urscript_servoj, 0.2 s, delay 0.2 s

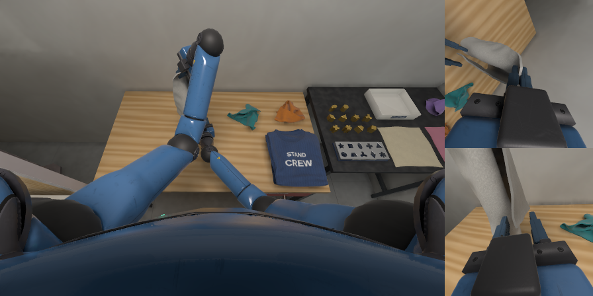R joints -40 12 72 -80 -25 83, 616 113 1045, 95 26 -17, 26 -96 0, 45. L joints -20 43 89 -45 -112 125, 664 163 1274, 35 57 -74, 63 44 64, 7. Torso joints 837. Base. Head 0 63. Camera 94 0 1743, 45 0 -89, 0 -100 0
servoj([-0.6977, 0.2033, 1.2616, -1.3988, -0.4329, 1.4558]) # right
rq_move(133) # right
servoj([-0.3431, 0.7420, 1.5465, -0.7927, -1.9598, 2.1834]) # left
rq_move(236) # left
set_torso([0.837])
set_base([0.000, 0.000, 0.0000])
set_head([0.0014, 1.0981])

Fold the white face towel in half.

servoj([-0.6927, 0.2114, 1.2526, -1.3984, -0.4280, 1.4545]) # right
rq_move(241) # left
set_base([0.000, 0.000, -0.0001])
